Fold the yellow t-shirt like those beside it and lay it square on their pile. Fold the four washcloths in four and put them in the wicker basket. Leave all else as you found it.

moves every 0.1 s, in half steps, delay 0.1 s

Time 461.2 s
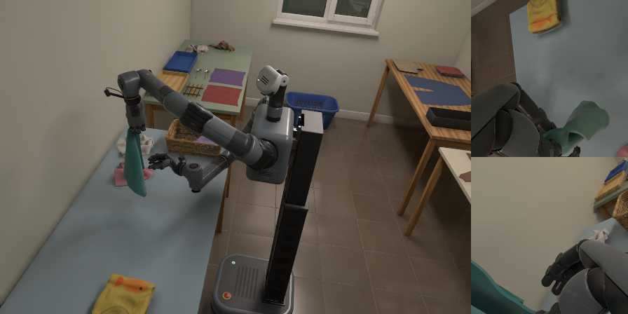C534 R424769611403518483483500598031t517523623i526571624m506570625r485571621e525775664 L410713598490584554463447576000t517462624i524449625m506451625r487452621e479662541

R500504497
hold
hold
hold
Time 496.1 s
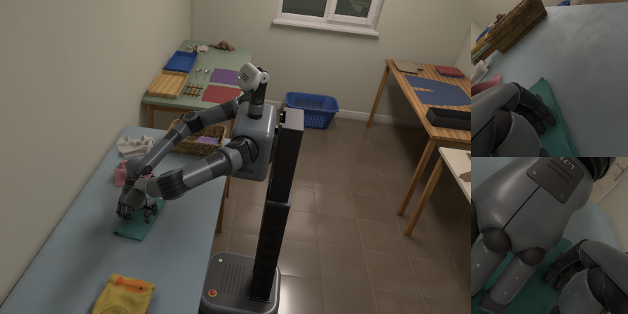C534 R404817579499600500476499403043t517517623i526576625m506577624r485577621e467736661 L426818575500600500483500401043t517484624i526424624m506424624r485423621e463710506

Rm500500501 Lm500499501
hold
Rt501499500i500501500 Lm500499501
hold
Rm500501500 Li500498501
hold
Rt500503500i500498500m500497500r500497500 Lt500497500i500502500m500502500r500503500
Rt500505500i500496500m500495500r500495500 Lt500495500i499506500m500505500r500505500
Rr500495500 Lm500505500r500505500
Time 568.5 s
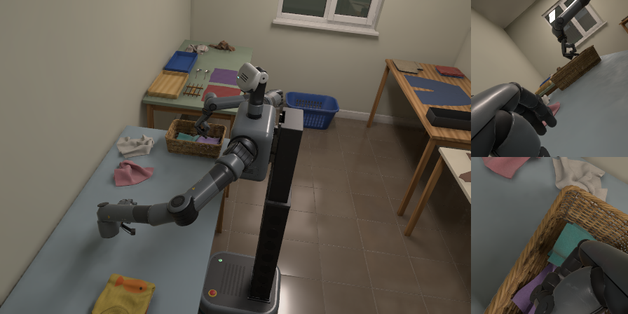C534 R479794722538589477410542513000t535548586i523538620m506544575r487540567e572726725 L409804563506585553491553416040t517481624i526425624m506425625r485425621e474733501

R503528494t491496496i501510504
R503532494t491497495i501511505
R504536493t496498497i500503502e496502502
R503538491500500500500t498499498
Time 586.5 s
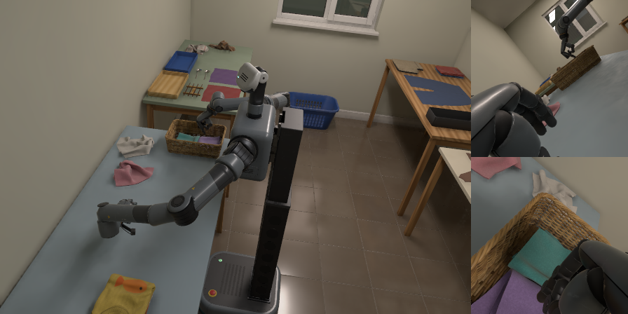C534 R478791734518598497403518515000t523544581i524548624m506544575r487540567e581726720 L409804563506585553491553416040t517481624i526425624m506425625r485425621e474733501

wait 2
Rt500500502i500502501
Rt499498516i501516504m500501511r500499505
Rt497482537i503536504m500512532r500501524
Rt495454539i504546500m500540545r499527549
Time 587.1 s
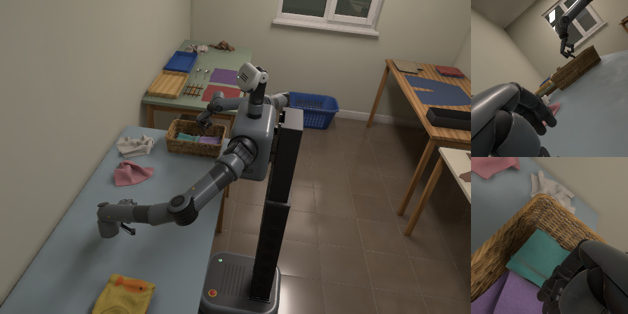C534 R478791734518598497403518515000t522543591i524557627m506544583r487539571e581726720 L409804563506585553491553416040t517481624i526425624m506425625r485425621e474733501

Rt495450524i504541496m500559535r496555548
Rt497463505m500549515r495562526
Rt499483497i501514496m500523501
Rt500493498m500509499r498518497
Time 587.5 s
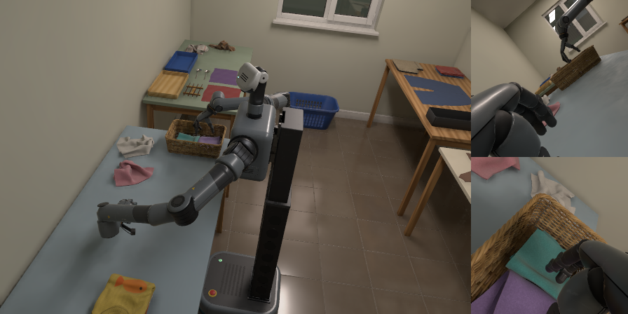C534 R478791734518598497403518515094t517492623i529603625m506602625r483596623e581726720 L409804563506585553491553416040t517481624i526425624m506425625r485425621e474733501

hold
hold
hold
hold
hold
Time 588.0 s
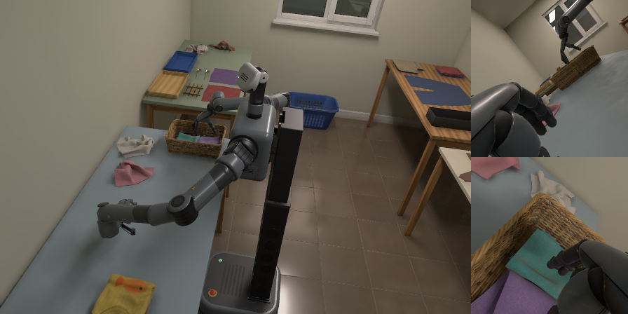C534 R478791734518598497403518515096t517487622i529603624m506607624r482607621e581726720 L409804563506585553491553416040t517481624i526425624m506425625r485425621e474733501

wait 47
R500504500501498501500t500511501i500496500m500494500r501494500
R503508500t500517501i499490500m500488500r501488500
R506510500t500516501i499490500m500487500r501488500
R506512500500500497500t500513500i499493498m500487500r501488500
R504514498t500506500i499492499m500488500r501488500
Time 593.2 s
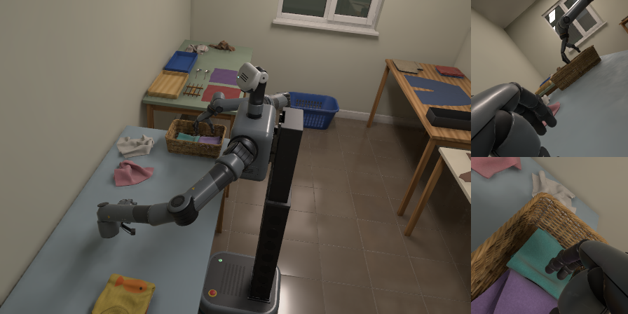C534 R478793734517598498402517514072t517504623i528592625m506594624r483594621e581726720 L409804563506585553491553416040t517481624i526425624m506425625r485425621e474733501

R503514500501498499500t500506500i499489500m500488500r501488500
R503516500t500505500i499494500m500495500r500495500
R504518498500498500500i500495500m500496500r500496500
R503518500t500506500i500497500m500499500
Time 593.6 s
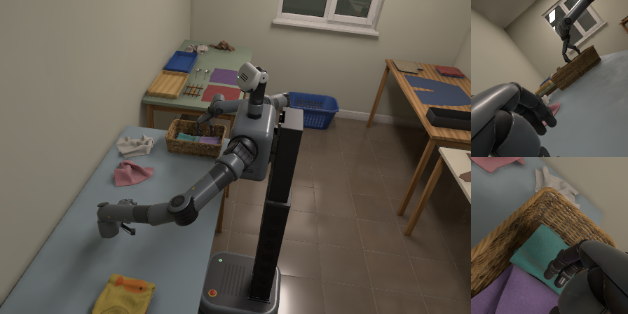C534 R479796734519598498403519513054t517512623i527582625m506582624r484583621e581727720 L409804563506585553491553416040t517481624i526425624m506425625r485425621e474733501

R501518501500498500500t500501500i500498500m500498500
R503518500t500505500i500497500m500498500
R503518500t500499500i500499500m500499500
R501516499
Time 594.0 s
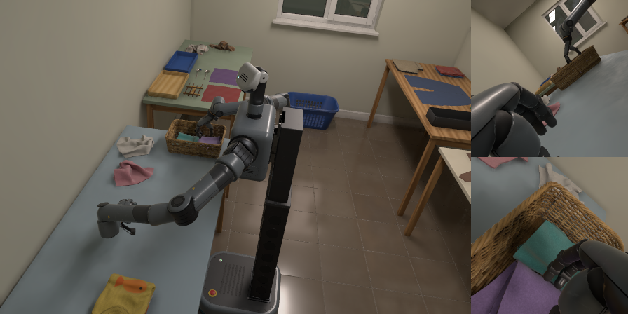C534 R480800734519598498402519512047t517516623i526579625m506580624r484581621e580728719 L409804563506585553491553416040t517481624i526425624m506425625r485425621e474733501

R500516500i500501500
R501514501
R501514501
R500510500
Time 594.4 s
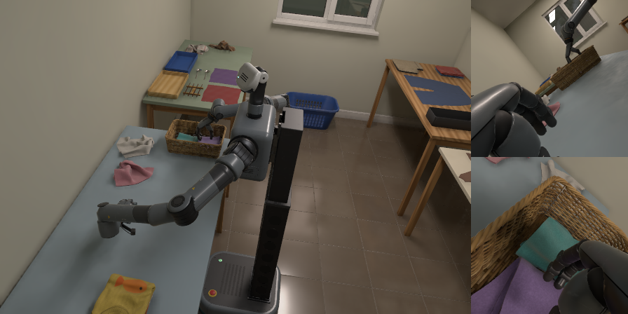C534 R480804734519598498402519512049t517514623i527580625m506580624r484581621e580729719 L409804563506585553491553416040t517481624i526425624m506425625r485425621e474733501

R500508500
R500506500
hold
hold
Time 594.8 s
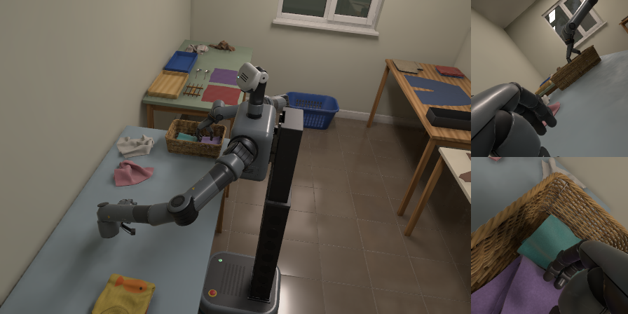C534 R480805734519598498402519512049t517514623i527580625m506580624r484581621e580729719 L409804563506585553491553416040t517481624i526425624m506425625r485425621e474733501

hold
R497502500
R492504500
R487506502500502500500
R483508503e481500512
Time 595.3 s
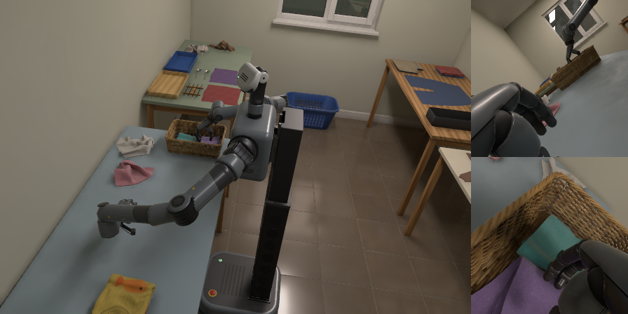C534 R478806735519598498403519512049t517514623i527580625m506580624r484581621e578730720 L409804563506585553491553416040t517481624i526425624m506425625r485425621e474733501

R482508502499500499500e479500513
R480508503
R479508505
R477506503
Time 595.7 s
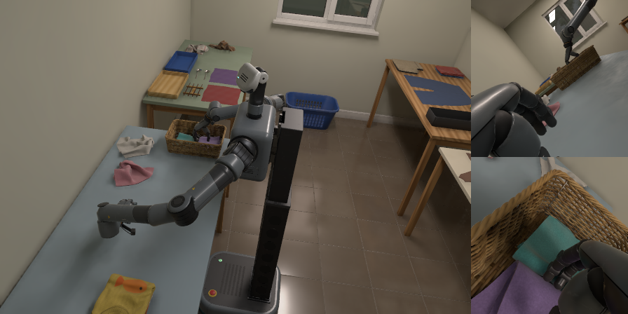C534 R474808735519598497403519512049t517514623i527580625m506580624r484581621e574731722 L409804563506585553491553416040t517481624i526425624m506425625r485425621e474733501

R484508502
R489510500
R493512502
R496512502
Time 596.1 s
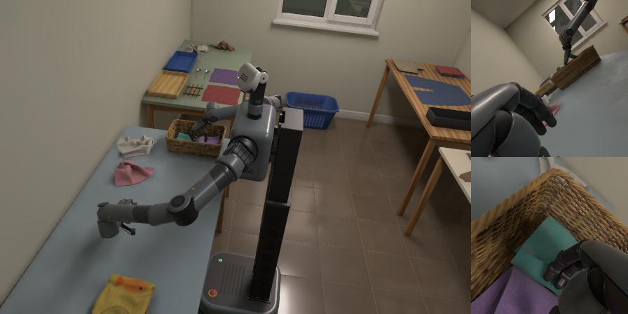C534 R471810736519598497403519512049t517514623i527580625m506580624r484580621e571733723 L409804563506585553491553416040t517481624i526425624m506425625r485425621e474733501

hold
R500504500500502500500
hold
hold
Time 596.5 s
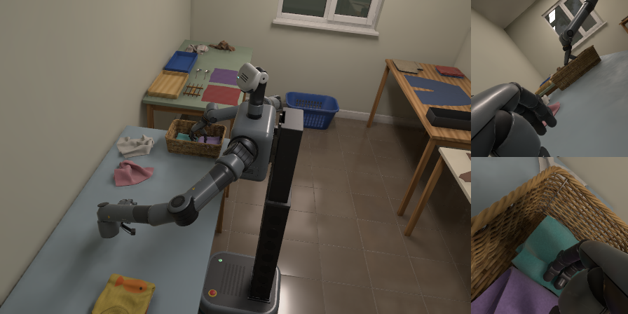C534 R471811736519598498403519513049t517514623i527580625m506580624r484580621e571734723 L409804563506585553491553416040t517481624i526425624m506425625r485425621e474733501

hold
R503498500
R506496497
R508498497499498499500m500501501
R511500500i500501500
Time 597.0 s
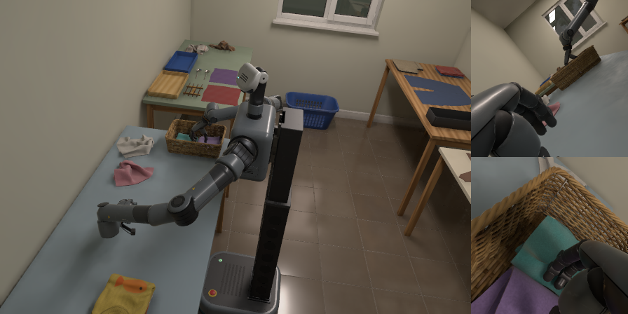C534 R472810735519598497403519512049t517514623i527580625m506580625r484580621e571733723 L409804563506585553491553416040t517481624i526425624m506425625r485425621e474733501

R514502500
R516504498
R514504497
R513506498
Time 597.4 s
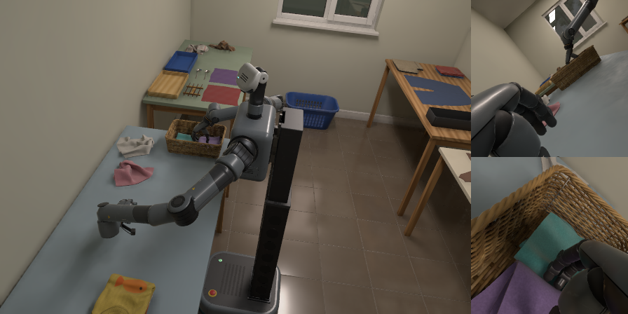C534 R475811735519598497403519512050t517514623i527580625m506581625r484580621e574732722 L409804563506585553491553416040t517481624i526425624m506425625r485425621e474733501

R510508498
R507508498i500499500m500499499
hold
hold
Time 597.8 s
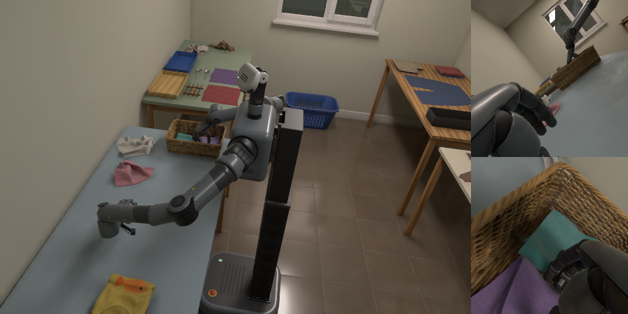C534 R476812735519598497403519512049t517514623i527580625m506580624r484580621e575732721 L409804563506585553491553416040t517481624i526425624m506425625r485425621e474733501

hold
R500502500501500499500t500506500i499495500m500495500r500495500
R500504500t500511500i499489500m500489500r501489500
R500504500t500504500i500498500m500499500r500495500
R500504500500500497500t501513498i500494499m500497499r500495500
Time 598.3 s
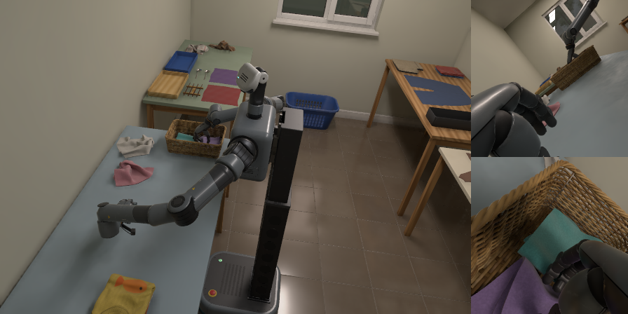C534 R476812735520598498403520512035t517522624i526572625m506573624r485572621e575733721 L409804563506585553491553416040t517481624i526425624m506425625r485425621e474733501

R500506500t500502500i500496500m500496500r500497500
R499506501500500497500t499502500m500496500
R500506500t499498501m500497501
R501506501t500508499i500496499m500499500r500496500
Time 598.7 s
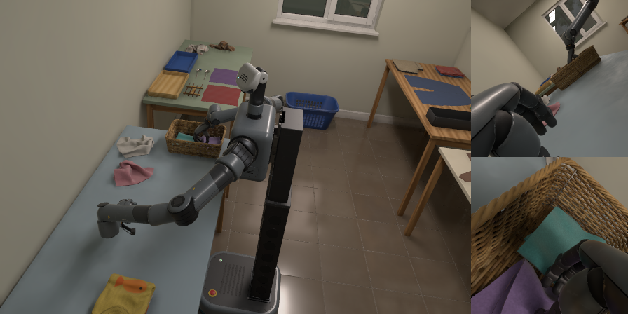C534 R476813735522598498403522512028t517525623i526569625m506570624r485569621e574733722 L409804563506585553491553416040t517481624i526425624m506425625r485425621e474733501

R501506501499500499500t502518496i499491498m500496499
Rm500496499r500496500
Rt501508498i500495499r500497500
Rt500501500i500498500r500497500
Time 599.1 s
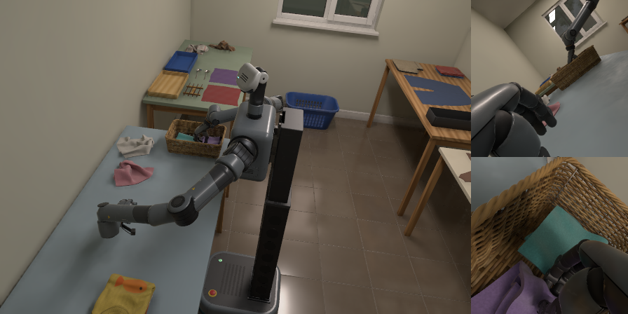C534 R476814735522598497403522512013t517536622i525563623m506567624r486564621e573733722 L409804562506585553491553416040t517481624i526425624m506425625r485425621e474733501

Rt500499500i500499500
Rt500498501i500500501r500498500
R501504501t500498501
Rt500498501i500501501m500500501
Rr500498500
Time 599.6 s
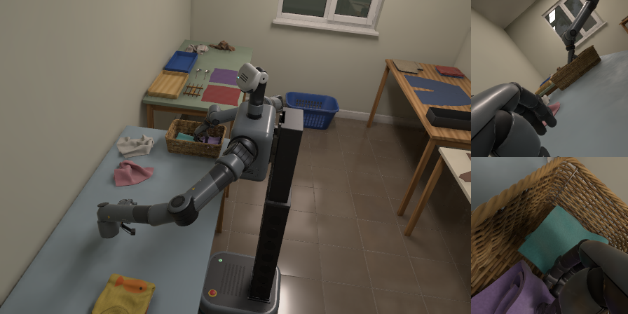C534 R476814735522598497403522512016t517532623i525564624m506566624r486562621e573733722 L409804563506585553491553416040t517481624i526425624m506425625r485425621e474733501

hold
Rt500502500i500499500m500499500
R503502500t501511497i499494498m500496499
Rt502521493i499488496m500493498r500499500
R506502500t503527489i499485494m500491497r500498500
Ri499486495
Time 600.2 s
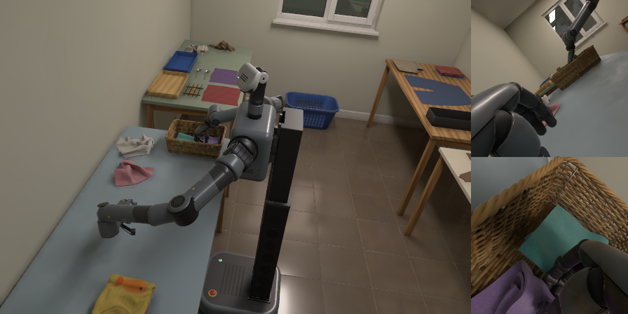C534 R476814735522598497403522512008t517538622i525561624m506563624r486560621e574733722 L409804563506585553491553416040t517481624i526425624m506425625r485425621e474733501

R506504500i499486495r500498500
hold
R506502500t504522490i499485495m500492497r500498500
R506502500
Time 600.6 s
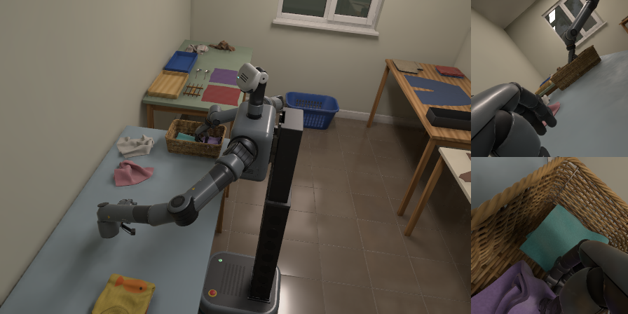C534 R477814735522598498403522512006t516539622i525561624m506563624r486559621e574733721 L409804562506585553491553416040t517481624i526425624m506425625r485425621e474733501

R506504500r500498500
R506502500t504523490
R504502498i499484494m500492497
hold
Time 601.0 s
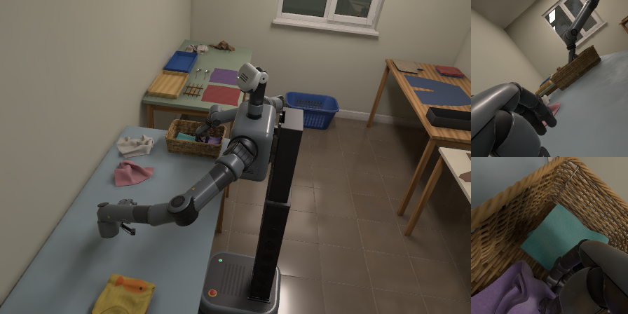C534 R478814735522598498403522512006t516539622i525561624m506562624r486558621e575732721 L409804562506585553491553416040t517481624i526425624m506425625r485425621e474733501

hold
Rr500498500
R503504500
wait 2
R503496500r500499499
R504490498
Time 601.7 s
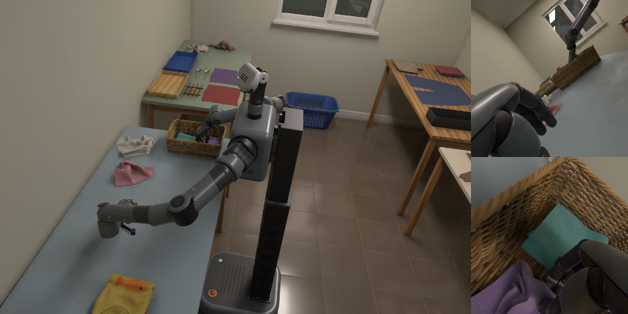C534 R478814734522598498403522512005t516539622i525561624m506562624r487557622e575732721 L409804563506585553491553416040t517481624i526425624m506425625r485425621e474733501

R504484498
R504478498
R504474498
R504474498500502500500
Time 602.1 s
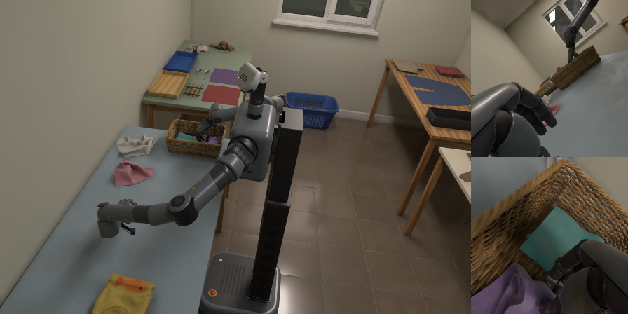C534 R479809734522598497403522512005t516539622i525561624m506561624r487557621e577730721 L409804563506585553491553416040t517481624i526425624m506425625r485425621e474733501

R504478498t504523489
R504484498
hold
R500496500
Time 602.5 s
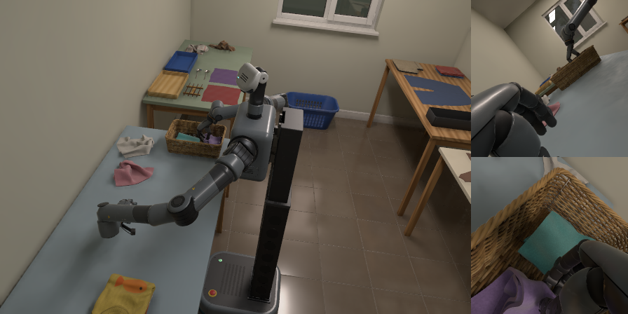C534 R480806734522598497403522513005t516539622i525561624m506561624r487557621e578729721 L409804563506585553491553416040t517481624i526425624m506425625r485425621e474733501

hold
hold
R506484500500500503500
R511466500500498506500
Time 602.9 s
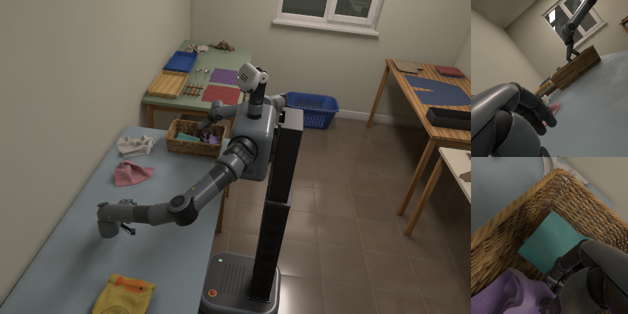C534 R480804734521598497403521513005t516539622i525561624m506561624r487557621e579728720 L409804563506585553491553416040t517481624i526425624m506425625r485425621e474733501

R515450495500498508500
R515440495500500508500e539498473
R511430497502500510500e536520465
R507426498502500510500m500492497e529538461
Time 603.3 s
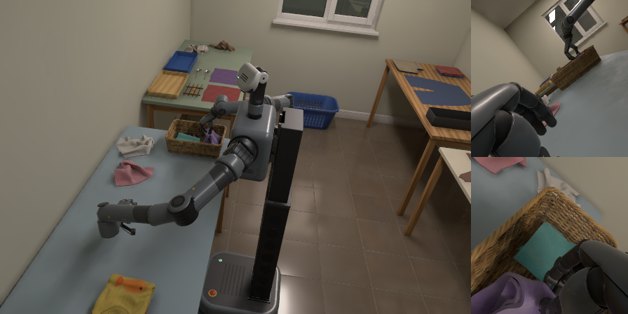C534 R483792734514599498402514513005t516540622i525561624m506562624r487557621e587728715 L409804563506585553491553416040t517481624i526425624m506425625r485425621e474733501

R504422498500500508500e520524473
R500420497500498508500r500499500e511524480
R497420494500498508500e502532483
R497422494502500510500e503520489
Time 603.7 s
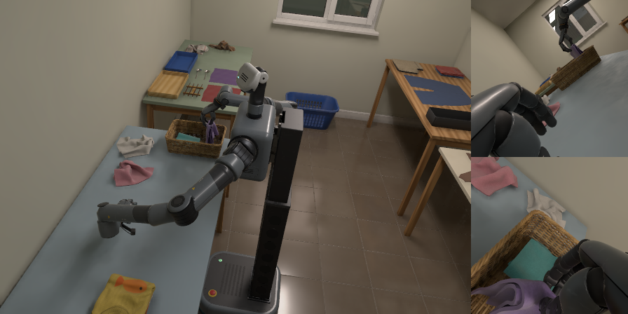C534 R483775733507600499401507512005t516540622i525561624m506562624r487557621e590735709 L409804563506585553491553416040t517481624i526425624m506425625r485425621e474733501

R496426493500500508500
R496434493499500507500
R494444495500500506500
R494458495500500506500
